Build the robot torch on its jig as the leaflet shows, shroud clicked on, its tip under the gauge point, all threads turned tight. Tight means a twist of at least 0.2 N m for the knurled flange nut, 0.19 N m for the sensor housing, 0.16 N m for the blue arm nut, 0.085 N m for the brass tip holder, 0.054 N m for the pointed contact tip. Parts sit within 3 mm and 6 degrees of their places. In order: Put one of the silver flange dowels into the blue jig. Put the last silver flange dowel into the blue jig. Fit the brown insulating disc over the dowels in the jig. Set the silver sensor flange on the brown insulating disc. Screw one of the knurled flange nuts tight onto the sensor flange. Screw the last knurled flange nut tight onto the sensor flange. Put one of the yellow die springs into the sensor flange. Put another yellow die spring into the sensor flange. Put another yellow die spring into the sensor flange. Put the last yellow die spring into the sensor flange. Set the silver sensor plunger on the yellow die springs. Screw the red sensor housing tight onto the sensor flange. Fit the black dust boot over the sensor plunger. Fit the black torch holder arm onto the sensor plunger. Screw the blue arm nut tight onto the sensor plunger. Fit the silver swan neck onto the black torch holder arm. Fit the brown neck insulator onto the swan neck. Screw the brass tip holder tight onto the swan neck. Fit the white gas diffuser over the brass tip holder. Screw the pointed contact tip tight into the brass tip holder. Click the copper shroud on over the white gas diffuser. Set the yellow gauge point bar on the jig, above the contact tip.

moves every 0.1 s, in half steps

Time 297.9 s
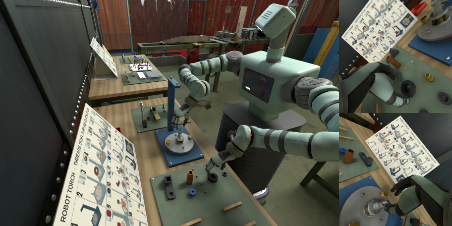C533 R516618405495600500412495452030t513517604i520561606m506560605e527578491 L552640358500600500594500534053t513493605i520428605m505428605e616560315

hold
hold
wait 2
R509496518t500495500i500505500m500506500
R517496532500498500500t500489500i500511500m500511500
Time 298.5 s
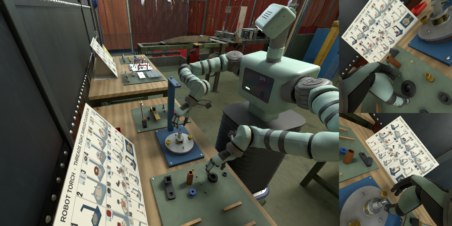C533 R516618406495600500412496452030t513517604i520561606m506560605e527578492 L552640357500600500594500534053t513493605i520428605m505428605e616560315

R527498553500496500500t500484500i500516500m500516500
R534498569501494498500t500485500i500515500m500515500
R540496584500494497500
R541498595500494497500
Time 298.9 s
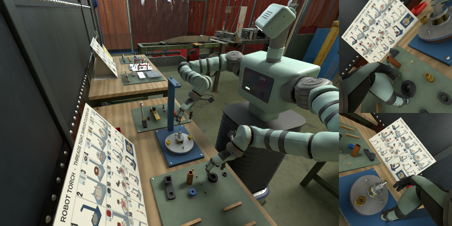C533 R523617421495600499414496449066t513500605i521579606m506579605e527577506 L552640358500600500594500534053t513493605i520428605m505428605e617560315

R527502602503492497500
R512506605503492497500
R495512604503492497500e541478617
R479514602503492497500
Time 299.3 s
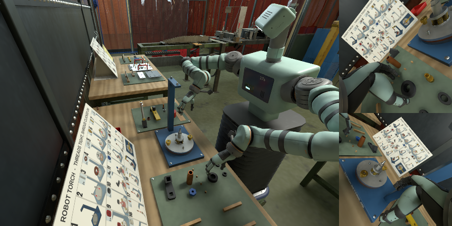C533 R526619443497600499417497444069t513498605i520580606m506580605e534575531 L552640358500600500594500534053t513493605i520428605m505428605e617560315

R469518598503494497500
R461524595501494498500 L502498501
R455530590501494498500
R453534586501494498500
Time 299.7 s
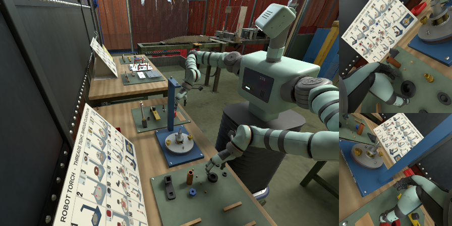C533 R519624462498600500420499440069t513498605i520580606m506580605e547568551 L552640358500600500594500534053t513493605i520428605m505428605e616560315

R455534574501494498500
R459532562500494500500
R470524546500496500500
R482514532500498500500
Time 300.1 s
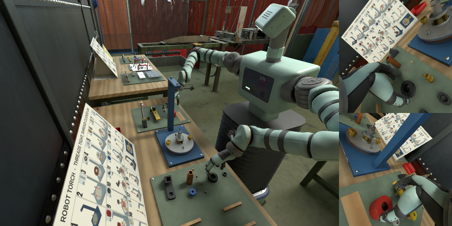C533 R508633478499600501423500436069t513498605i520580606m506580605e554564558 L552640358500600500594500534053t513493605i520428605m505428605e616560315

R493506515
R499500504
hold
R503496500
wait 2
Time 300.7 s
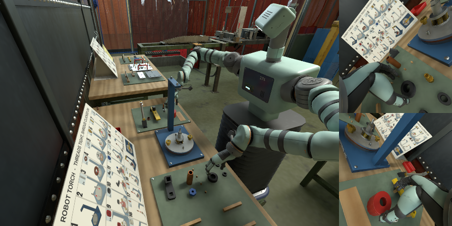C533 R507634481500600501423500436069t513498605i520580606m506580605e555564558 L552640358500600500594500534053t513493605i520428605m505428605e616560315

hold
hold
R503498497
hold
hold
R503496500
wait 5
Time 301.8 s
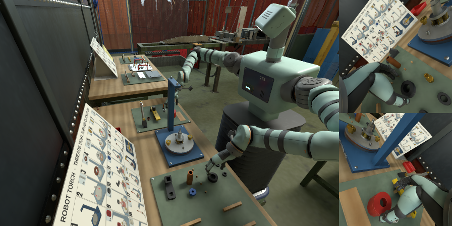C533 R507634480500600501423500436069t513498605i520580606m506580605e555564558 L552640358500600500594500534053t513493605i520428605m505428605e616560315

R503508500
R501522498
R501534498498500499500
R503540500
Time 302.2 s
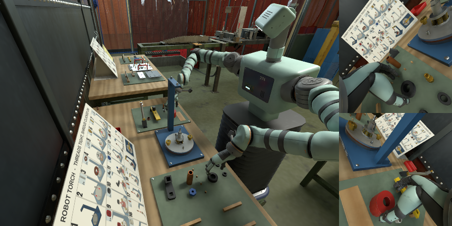C533 R507639480500600500423500436069t513498605i520580606m506580605e554568558 L552640358500600500594500534053t513493605i520428605m505428605e616560315

R503534500
R502524501
R503512500
hold
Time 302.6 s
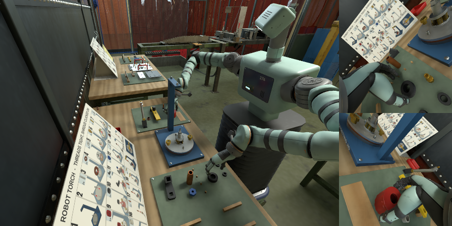C533 R507645480500600500423500436069t513498605i520580606m506580605e554572557 L552640358500600500594500534053t513493605i520428605m505428605e616560315

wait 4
Rt500503500i500499500m500497500
Rt500505500i500497500m500495500
Rm500495500
Rt500505500i500497500m500495500
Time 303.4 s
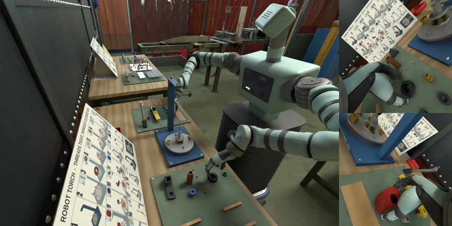C533 R507645480500600500423500436063t513502605i520578606m506577605e554572557 L552640358500600500594500534053t513493605i520428605m505428605e616560315

Rt500505500i500497500m500495500
Ri500497500m500495500
Rt500499500i500497500m500495500
Rt500499500i500497500m499500500
Ri500497500m500501500
Ri500496500
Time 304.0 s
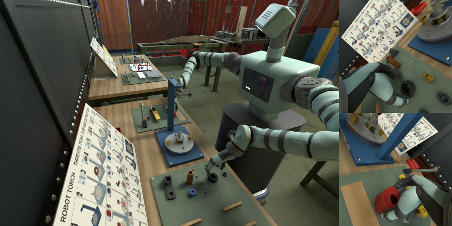C533 R507645480500600500423500436056t513504605i520572606m505573605e554572557 L552640358500600500594500534053t513493605i520428605m505428605e616560315

hold
Ri500496500
Rt500506500i499498500m500497500
Rt501518499i499493499m500491499
Rt502529496i499488499m499486498
Rt502531495i499486498m499486497
Rt502532494i499483498m500484497
R500494500m500484496 L500508500
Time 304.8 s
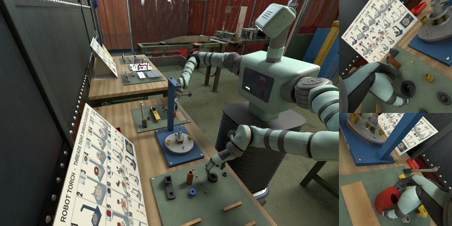C533 R507645480500600500423500436050t513507605i520570605m505571605e554572557 L552640358500600500594500534053t513493605i520428605m505428605e616560315

R500490500 L498520499
R503486500 L498532496499500502500
R504480498 L500538497
R508464494 L501534498
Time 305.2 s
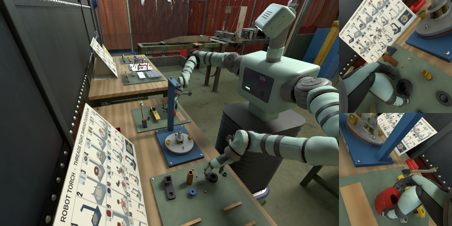C533 R507643480500600500423500436050t513507605i521569606m505570605e554571557 L551646357500600500594500534053t513493605i520428605m505428605e615565316

R514450483500498500500 L503526500
R525440466 L503512500
R536436450500498500500
R542436439 L503498500
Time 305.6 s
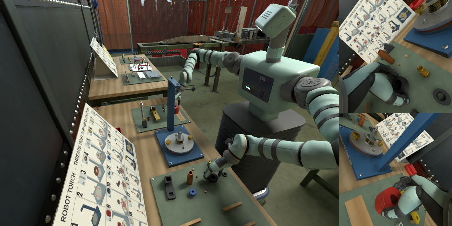C533 R512631473500600500424500435050t513507605i521569606m505570605e552567556 L551651357500600500594500534053t513493605i520428605m505428605e614568316

R545436433500498500500
R543440429500496500500e456498456
R541446425
R540452419501498498500
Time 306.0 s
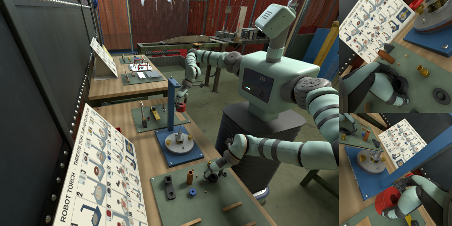C533 R520620459500600500425500434050t513507605i521569606m505570605e543567547 L551651357500600500594500534053t513493605i520428605m505428605e614568316

R536458415500496500500
R528466409
R518472406498496499500
R503478404
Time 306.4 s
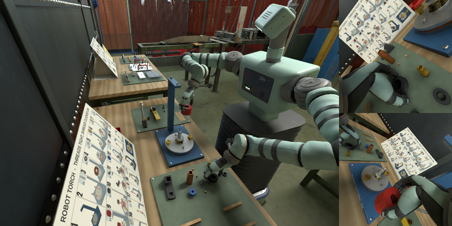C533 R527611437500600500427501432050t513507605i521569606m505570605e531568527 L551651357500600500594500534053t513493605i520428605m505428605e614568316

R489484406500496500500
R477490409
R466494412499496502500
R465496422
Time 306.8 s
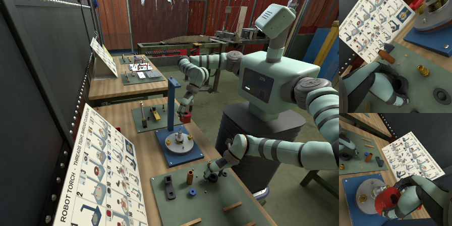C533 R523609418501600501428502430050t513507605i521569606m505570605e526569506 L551651357500600500594500534053t513493605i520428605m505428605e614568316

R470500436497498500500
R479508459
R490516481
R495512496
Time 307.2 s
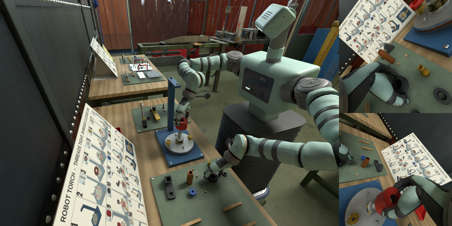C533 R517612405501600501429502429050t513507605i521569606m505570605e526572496 L551651357500600500594500534053t513493605i520428605m505428605e614568316

hold
R500498503499500502500
hold
hold
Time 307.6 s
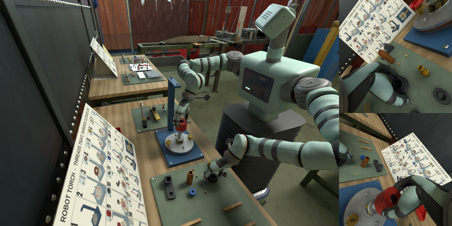C533 R517612405500600501429501429050t513507605i521569606m505570605e526573496 L551651357500600500594500534053t513493605i520428605m505428605e614568316

hold
hold
R502496504
R501496506
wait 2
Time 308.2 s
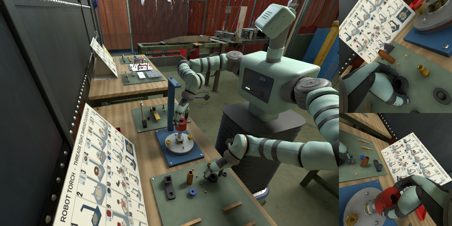C533 R517612406500600500429501429050t513507605i521569606m505570605e526573497 L551651357500600500594500534053t513493605i520428605m505428605e614568316

hold
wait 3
R500502500501500498500
R497510497503500497500
R498522499
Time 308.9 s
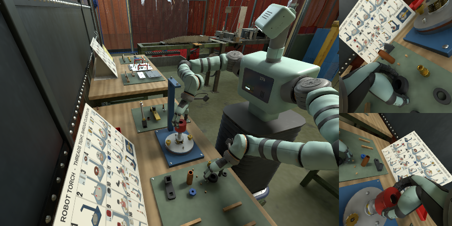C533 R516615405502600502429502429050t513507605i521569606m505570605e526573496 L551651357500600500594500534053t513493605i520428605m505428605e614568316

R502532501
R502536504
R502536504
R502532501
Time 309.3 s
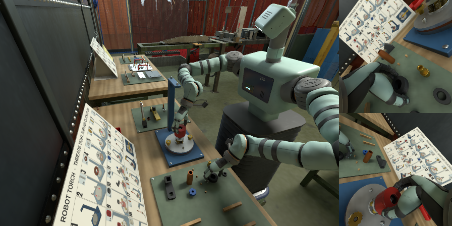C533 R516623405502600502429503429050t513507605i521569606m505570605e527579496 L551651357500600500594500534053t513493605i520428605m505428605e614568316

R503524500
R503512503
hold
hold
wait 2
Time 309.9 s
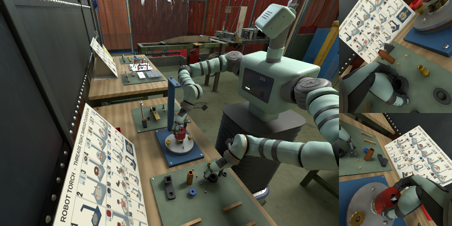C533 R516626405502600502429502429050t513507605i521569606m505570605e527581496 L551651357500600500594500534053t513493605i520428605m505428605e614568316

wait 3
R502498501
R500500500500500497500
R500502500
R500504503
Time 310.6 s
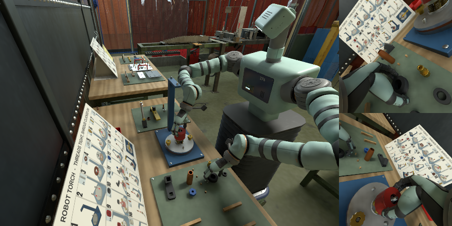C533 R516627405503600502429503429050t513507605i521569606m505570605e528581496 L551651357500600500594500534053t513493605i520428605m505428605e614568316

R500506503
R502508501
R503508503
R503506503
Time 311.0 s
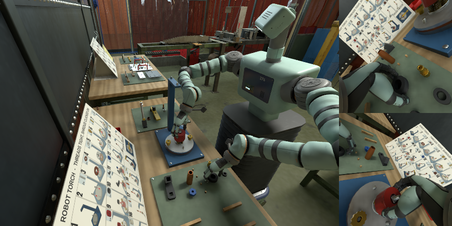C533 R516630405503600502429503429050t513507605i521569606m505570605e528583496 L551651357500600500594500534053t513493605i520428605m505428605e614568316

R502506501
R502508501
R503510503
R502514501
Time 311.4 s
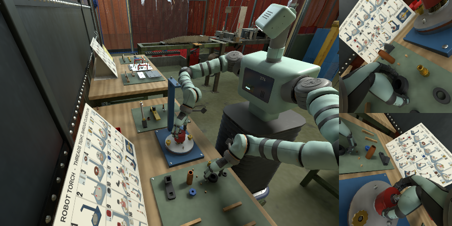C533 R516631405503600502429503429050t512507605i521569606m505570605e528584496 L552651357500600500594500534053t513493605i520428605m505428605e614568316

R502516501
R502508501
R503506503
R502506504t503532493i497484497m500486497
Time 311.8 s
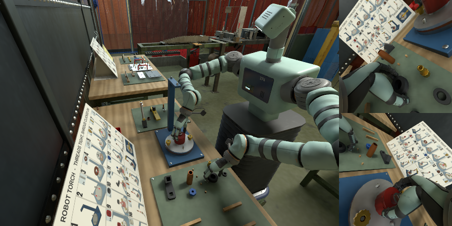C533 R516634405503600502429503429050t512507605i521569606m505570605e529586496 L551651357500600500594500534053t513493605i520428605m505428605e614568316

R500504503
R502500501
hold
hold
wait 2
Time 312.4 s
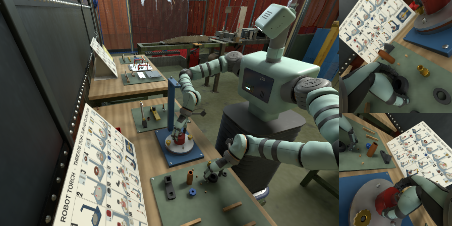C533 R516635405503600501430503429050t513507605i520569605m505570605e529586496 L551651357500600500594500534053t513493605i520428605m505428605e614568316

R507492485494500508500t501517498i499492499m500492499
R513486469486500517500t501500500i500500501m500499500
R510482459482500519500t502501500i501503500m500502500
R499486458482500519500t501502500i501507500m500505500
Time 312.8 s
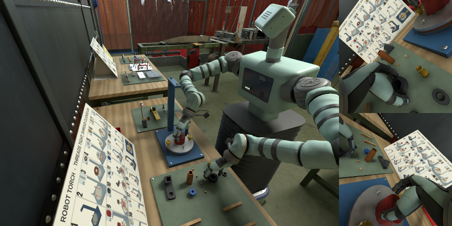C533 R517633401495600494430492429051t513503604i519566606m505567605e530589494 L551651358500600500594500534053t513493605i520428605m505428605e614568316

R488492464488500511500t499501500m500505500
R479496472t499501500i500504500m500504500
R471498482t498498500i500506500m500506500
R468496489499498502500t497500500m500504500
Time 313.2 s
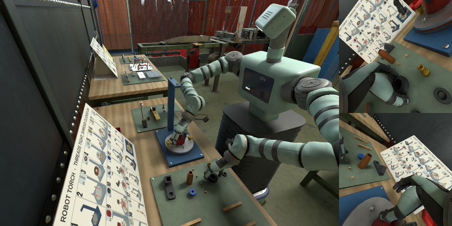C533 R513633392489599488430484430061t516500604i520573605m505574605e531590489 L551651357500600500594500534053t513493605i520428605m505428605e614568316

R466496501
R464498512t493502500
R467498522t491501500 L500496503
R472498531t490498500e494490523
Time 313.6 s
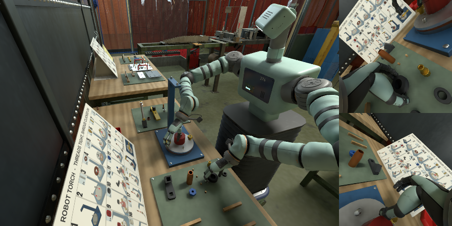C533 R506632392488599488431483430058t518505605i520576605m505576605e530589490 L552651357500600500594500534053t513493605i520428605m505428605e614568316

R483498540t491495499e493490531
R494498542t493492499
R505498541t496491499
R516498537500500500500t500491499
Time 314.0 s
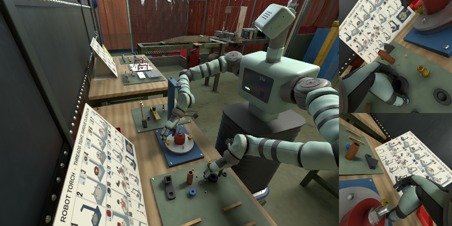C533 R502632400488598488431483430057t507507604i520576605m505576605e529587497 L551651357500600500594500534053t513493605i520428605m505428605e614568316

R524498530t503492499
R531498525t505493499
R536498516t506495500
R537496505t507497500
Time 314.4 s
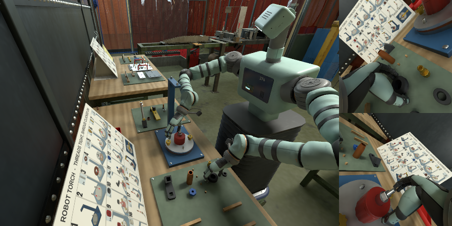C533 R509633406488598487431482430065t509498603i520576605m505576605e530589503 L551651357500600500594500534053t513493605i520428605m505428605e614568316

R536498494t505499501
R534498484t505501501
R527498476t503503501
R520496470t502504501
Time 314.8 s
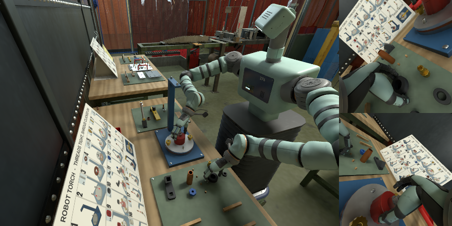C533 R516633403488598488431483430067t514497604i520576605m505576605e531591499 L551651357500600500594500534053t513493605i520428605m505428605e614568316

R509496466t500505500
R499498466t499506500
R488498470e500492469
R480496474t498506500
